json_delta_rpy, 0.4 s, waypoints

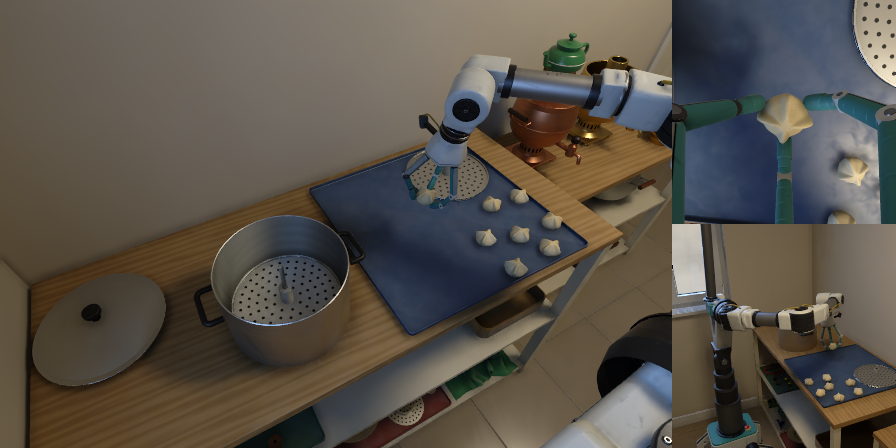R 594 -265 132, 22 2 -98, -45 -88 -12, 40, tips 0 -27 199, 23 14 199, -22 14 199. Base. Camera 71 262 799, 61 -33 -72, -51 -86 -4

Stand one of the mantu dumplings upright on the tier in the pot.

{"arm": {"position": {"x": -33.5, "y": 149.9, "z": 67.2}, "rotation": {"roll": 5.2, "pitch": -17.7, "yaw": -0.3}, "grip": 0.14, "thumb": {"thumb_x": 0.0, "thumb_y": 5.2, "thumb_z": -1.1}, "index": {"index_x": -6.1, "index_y": -4.9, "index_z": -1.0}, "middle": {"middle_x": 5.2, "middle_y": -4.1, "middle_z": -1.1}}, "base": {"forward": -0.1, "left": -0.1, "turn_left": 0.0}}
